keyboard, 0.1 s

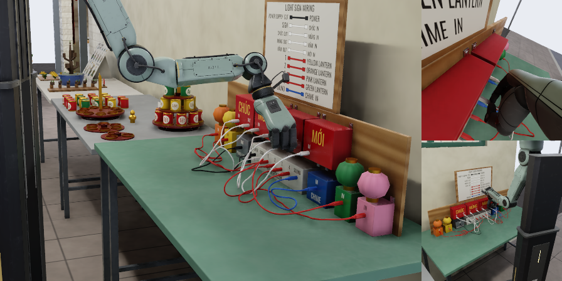R 225 418 1636, 15 96 24, 37 17 -91, 0, tips 23 45 129, 25 64 132, 8 53 77, -13 51 69. Base. Camera 546, 0 23 97, 100 -2 0

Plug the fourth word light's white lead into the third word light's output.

> z7 thumb 0 -5 2 index -1 6 2 middle 0 0 1 ring 0 0 3
